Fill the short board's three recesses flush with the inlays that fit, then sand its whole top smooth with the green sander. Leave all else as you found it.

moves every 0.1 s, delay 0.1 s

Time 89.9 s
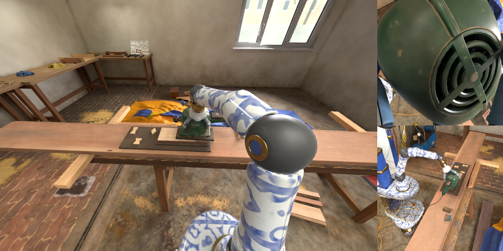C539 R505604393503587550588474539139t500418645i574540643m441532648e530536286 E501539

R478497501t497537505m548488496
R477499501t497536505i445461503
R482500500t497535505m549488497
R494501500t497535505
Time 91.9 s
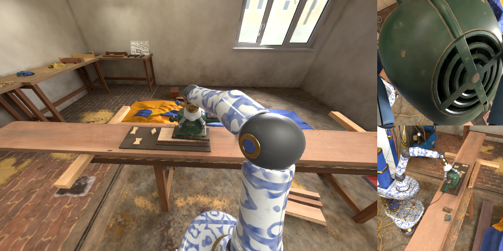C539 R499604394503587550589475539139t500420646i574541642m440533648e529536288 E501539

R522498499t496537506i442467504
R509497500t497537506
R496496500t497537506
R485497501t497537506i442466503m548488496
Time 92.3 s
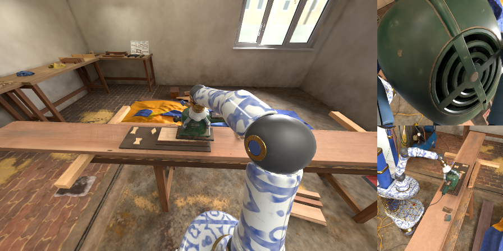C539 R505604393503587550589474539139t500418645i575539643m441532648e530536286 E501539

R478497501t497536505e498501505
R477499501t496535505i444462503m549488496
R482500500t496535504i445461503
R493501500t496534504
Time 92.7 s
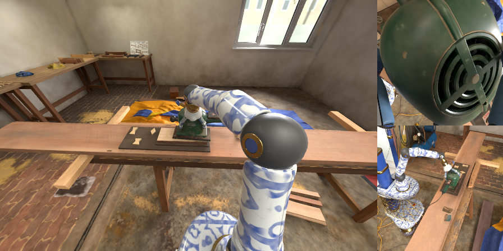C539 R498604394503587550589474539139t500421646i572543643m439534648e529537289 E501539

R503502499t496534504i445460503m550487496
R513501499t496534504
R521501498t496534504
R524499498t496535505i443464503m549488496
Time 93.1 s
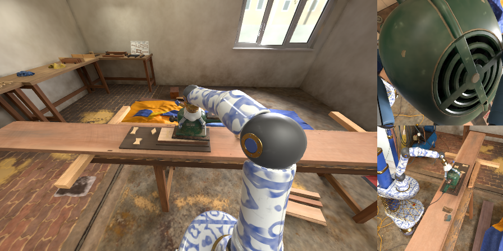C539 R499604394503587550589475539139t500420646i574540642m440533648e530537289 E501539

R521498499t496536506i441468504m548488496
R509497501t496536506
R496497501t496536506
R486497501t496536506
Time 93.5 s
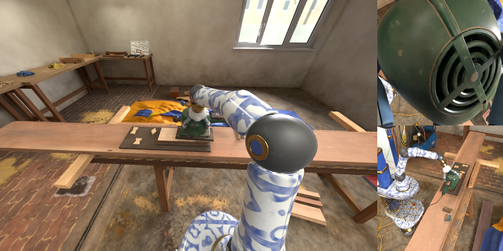C539 R504604393503587550589475539139t500418645i574539643m441532648e531536287 E501539

R479498501t496536505i443465503
R478499501t496535505i445462503m549489497
R482500500t496534505
R493501500t496534505m551488496
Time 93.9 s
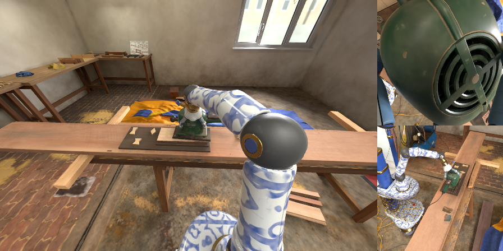C539 R498604394503587550588474539139t500421646i572543643m439533648e529537289 E501539

R503502500t496534504
R514502499t496534504
R521501499t496534505
R524500499t496535505
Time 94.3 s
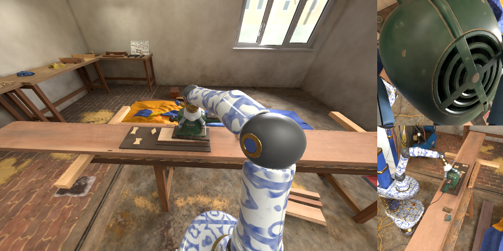C539 R499604394503587550589475539139t500420646i574540643m440533648e529537289 E501539

R522499499t496536505i442467503m549488495
R514498500t496536505
Rt496536505i442468503
R505499500t496536505
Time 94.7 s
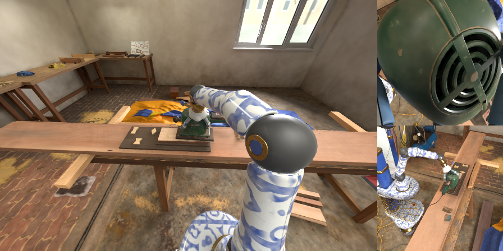C539 R505604393503587550588475539139t500418645i574539643m441531648e531536287 E501539

Rt496537506
Rt496537506
Rt496537505
Rt496537505
